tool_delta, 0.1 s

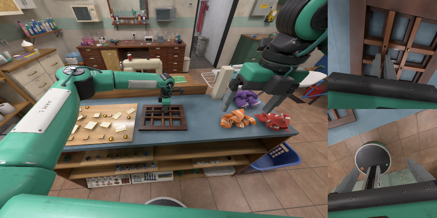R 238 216 232, 0 100 0, 100 0 -6, 110. L 12 498 512, 0 100 0, 1 0 -100, 8. Base. Camera 531, 0 69 72, 100 0 0

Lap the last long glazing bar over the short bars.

R500500500 L500500503500500500492 B500500500
